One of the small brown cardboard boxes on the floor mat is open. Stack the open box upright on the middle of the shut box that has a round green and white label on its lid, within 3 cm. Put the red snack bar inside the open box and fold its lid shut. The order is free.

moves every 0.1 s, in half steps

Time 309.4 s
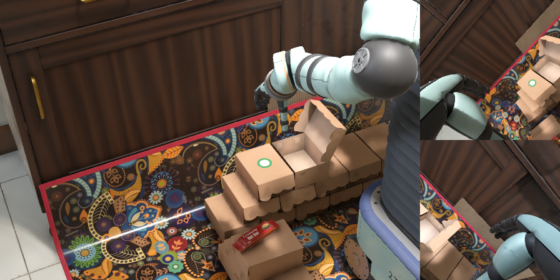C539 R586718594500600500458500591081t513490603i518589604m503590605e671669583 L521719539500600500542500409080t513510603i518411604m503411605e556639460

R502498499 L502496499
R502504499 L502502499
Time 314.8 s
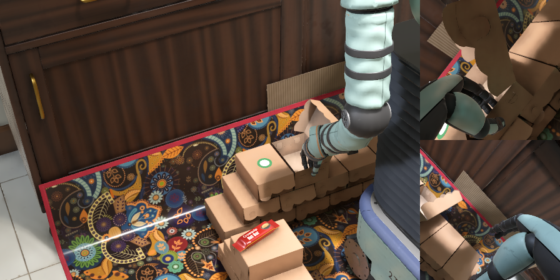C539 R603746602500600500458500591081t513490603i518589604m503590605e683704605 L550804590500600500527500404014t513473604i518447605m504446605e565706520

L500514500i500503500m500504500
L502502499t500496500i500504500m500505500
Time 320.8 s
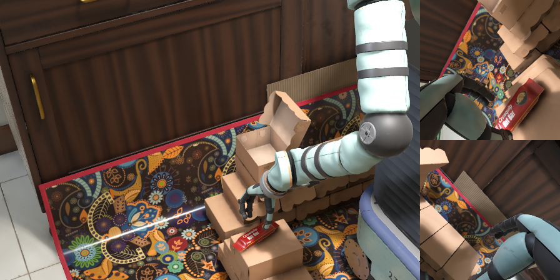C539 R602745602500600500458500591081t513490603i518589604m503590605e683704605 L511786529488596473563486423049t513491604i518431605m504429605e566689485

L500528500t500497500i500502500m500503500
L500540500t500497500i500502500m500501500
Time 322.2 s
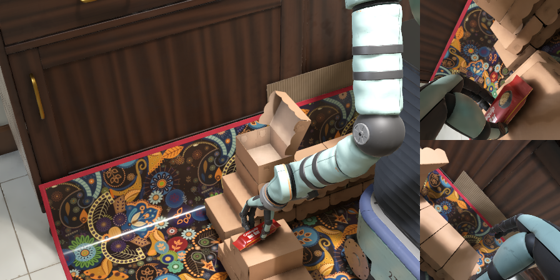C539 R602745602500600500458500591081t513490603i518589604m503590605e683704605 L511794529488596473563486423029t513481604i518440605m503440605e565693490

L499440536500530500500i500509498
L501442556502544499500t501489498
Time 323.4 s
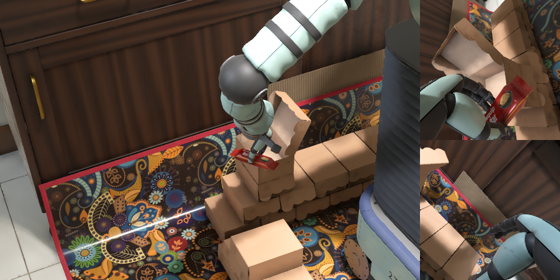C539 R602745602500600500458500591081t513490603i518589604m503590605e683704605 L512775576471596502448486416028t513481604i518441605m503440605e503673511

L498498578499558498500
L503500569500556500500
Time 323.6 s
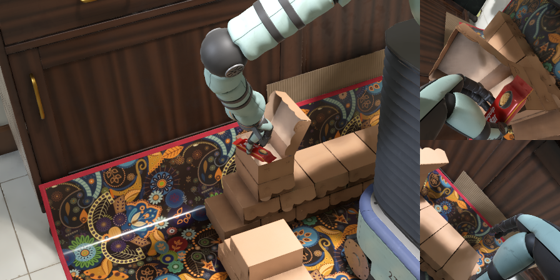C539 R602745602500600500458500591081t513490603i518589604m503590605e683704605 L513776585473596509431487429028t513481604i518441605m503440605e496668529

R502498499 L515504558500556500500
L522506544498548501500
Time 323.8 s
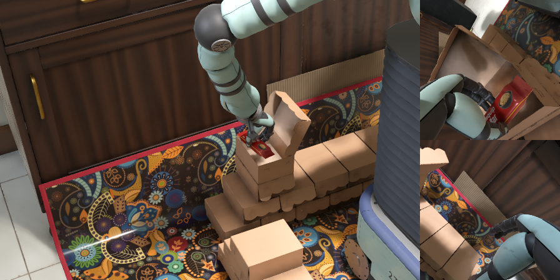C539 R602745602500600500458500591081t513490603i518589604m503590605e683704605 L514777591475596515417487445028t513481604i518441605m503440605e494665545

L520504528500534503500
L515502514500520500500
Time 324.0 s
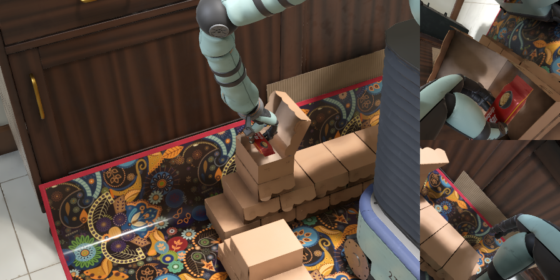C539 R602746602500600500458500591081t513490603i518589604m503590605e683704605 L516778594476596518411486457028t513481604i518441605m503440605e495664553

hold
hold
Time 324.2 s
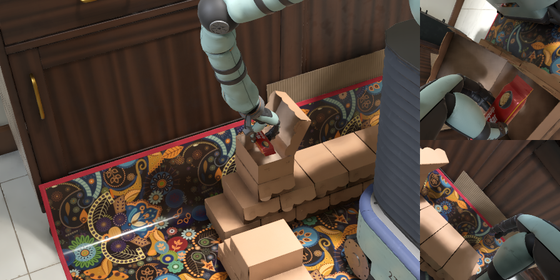C539 R602745602500600500458500591081t513490603i518589604m503590605e683704605 L517778595478596518409486460028t513481604i518441605m503440605e496664555

L503496500
hold
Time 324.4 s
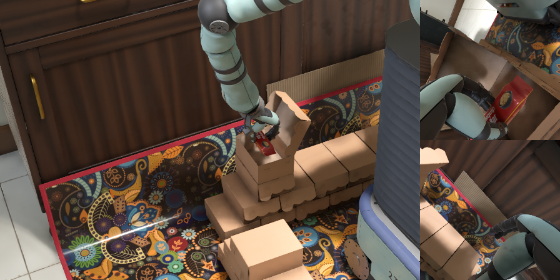C539 R602745602500600500458500591081t513490603i518589604m503590605e683704605 L517778595478596518409486460028t513481604i518441605m503440605e496664556

L501502502501498502500
L500514503501492502500
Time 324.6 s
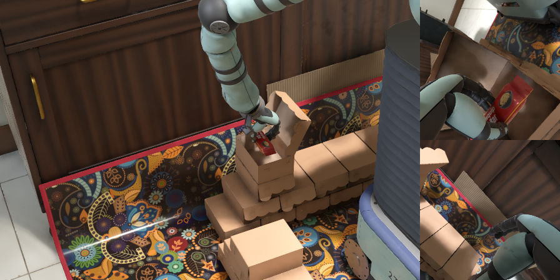C539 R603745602500600500458500591081t513490603i518589604m503590605e683703605 L517779595477596518409486460028t513481604i518441605m503440605e496665555

L498530501500492500500
L498546501500494500500
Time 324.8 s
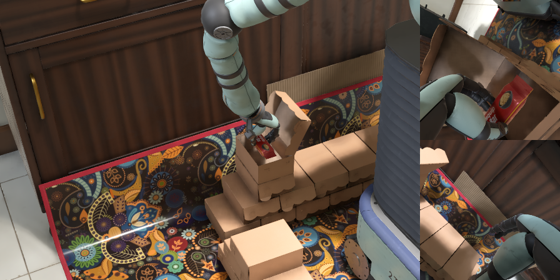C539 R603745602500600500458500591081t513490603i518589604m503590605e683703605 L517782595477596518411486457028t513481604i518441605m503440605e498668555

L502556499
L502554499
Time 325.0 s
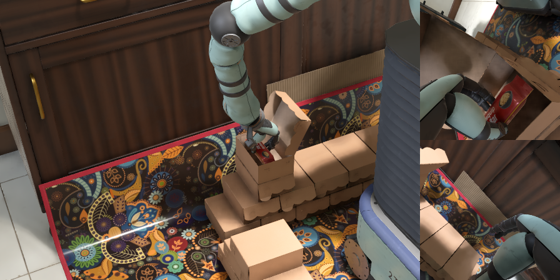C539 R602745602500600500458500591081t513490603i518589604m503590605e683704605 L517789595477596517411486456028t513481604i518441605m503440605e502674557

L502542499t501494499i500504499m500501500
L500526500t500499500i500501500m500501500
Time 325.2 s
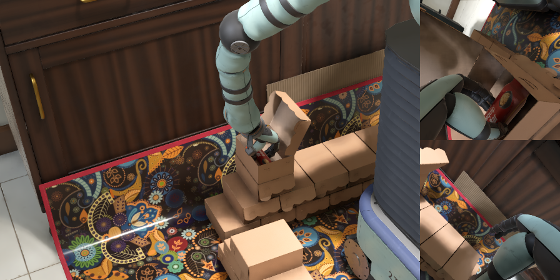C539 R602745602500600500458500591081t513490603i518589604m503590605e683704605 L517795595477596517411487456028t513482605i518441605m503440605e507679558

L502512499t500501500i500499500m500499500
Lt500502500i500498500m500498500
